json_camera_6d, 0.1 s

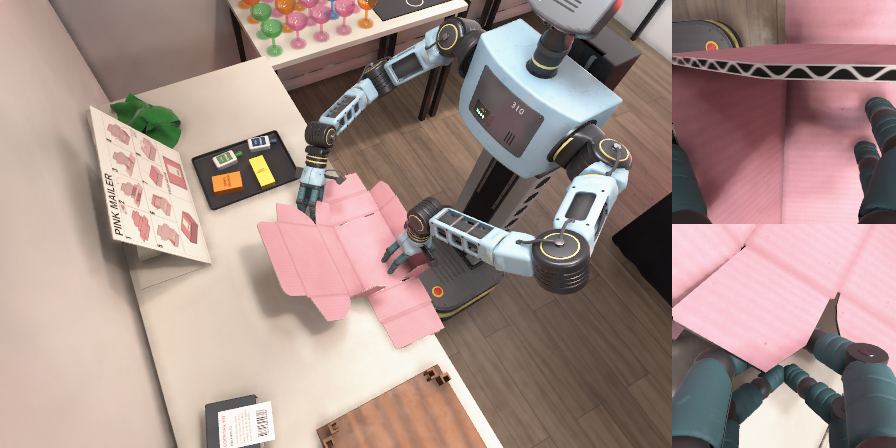R -80 -33 1193, -17 96 24, -23 20 -95, 0, tips 18 -2 130, 19 10 131, -19 5 130, -19 -6 130. L 201 90 1163, -4 50 86, -91 35 -24, 112, tips 19 65 131, 19 -64 131, -19 -64 131, -19 64 131. Base. Camera 1886, 2 -49 -87
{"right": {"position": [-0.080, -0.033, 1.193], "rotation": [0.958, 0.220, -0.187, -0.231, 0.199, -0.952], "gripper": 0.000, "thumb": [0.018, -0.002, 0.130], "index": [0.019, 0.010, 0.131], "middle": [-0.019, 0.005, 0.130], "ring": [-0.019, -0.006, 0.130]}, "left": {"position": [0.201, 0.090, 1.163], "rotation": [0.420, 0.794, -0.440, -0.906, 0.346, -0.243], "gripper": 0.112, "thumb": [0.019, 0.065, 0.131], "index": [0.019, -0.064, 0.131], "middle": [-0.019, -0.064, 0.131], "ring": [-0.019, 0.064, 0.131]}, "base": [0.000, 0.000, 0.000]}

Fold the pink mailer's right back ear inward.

{"right": {"position": [-0.064, -0.038, 1.202], "rotation": [0.995, 0.016, -0.102, -0.102, 0.272, -0.957], "gripper": 0.000, "thumb": [0.019, 0.006, 0.126], "index": [0.019, -0.006, 0.125], "middle": [-0.019, -0.006, 0.125], "ring": [-0.019, 0.005, 0.125]}, "left": {"position": [0.200, 0.095, 1.169], "rotation": [0.423, 0.793, -0.439, -0.906, 0.360, -0.223], "gripper": 0.097, "thumb": [0.018, 0.058, 0.134], "index": [0.019, -0.061, 0.132], "middle": [-0.019, -0.059, 0.133], "ring": [-0.019, 0.059, 0.133]}, "base": [0.000, 0.000, 0.000]}
